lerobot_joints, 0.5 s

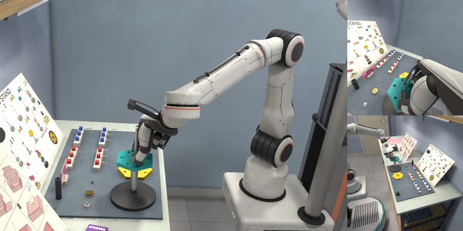R joints -37 3 107 -72 100 113, 535 139 153, 34 -1 -94, 0 -100 1, 7, tips 25 46 154, 26 84 156, 9 64 88, -14 60 80, -31 60 73. Torso joints 334. Base. Camera 543 1111 721, -11 -91 -40, -99 8 9
{"j1.pos": -36.9, "j2.pos": 3.0, "j3.pos": 107.2, "j4.pos": -71.9, "j5.pos": 99.9, "j6.pos": 113.0, "grip.pos": 5, "thumb_x.pos": 24.7, "thumb_y.pos": 45.9, "thumb_z.pos": 154.1, "index_x.pos": 25.8, "index_y.pos": 83.9, "index_z.pos": 156.4, "middle_x.pos": 9.3, "middle_y.pos": 64.3, "middle_z.pos": 88.5, "ring_x.pos": -14.4, "ring_y.pos": 60.0, "ring_z.pos": 79.5, "little_x.pos": -31.3, "little_y.pos": 59.9, "little_z.pos": 72.6, "t1.pos": 333.9, "forward.pos": 0.0, "left.pos": 0.0, "turn_left.pos": 0.0}

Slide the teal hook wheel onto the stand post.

{"j1.pos": -36.8, "j2.pos": 3.8, "j3.pos": 109.2, "j4.pos": -70.8, "j5.pos": 97.0, "j6.pos": 115.9, "grip.pos": 0, "thumb_x.pos": 25.5, "thumb_y.pos": 54.8, "thumb_z.pos": 150.5, "index_x.pos": 27.6, "index_y.pos": 73.2, "index_z.pos": 151.3, "middle_x.pos": 9.3, "middle_y.pos": 64.4, "middle_z.pos": 88.4, "ring_x.pos": -14.8, "ring_y.pos": 60.4, "ring_z.pos": 79.1, "little_x.pos": -30.7, "little_y.pos": 59.8, "little_z.pos": 72.6, "t1.pos": 333.9, "forward.pos": 0.0, "left.pos": 0.1, "turn_left.pos": 0.0}
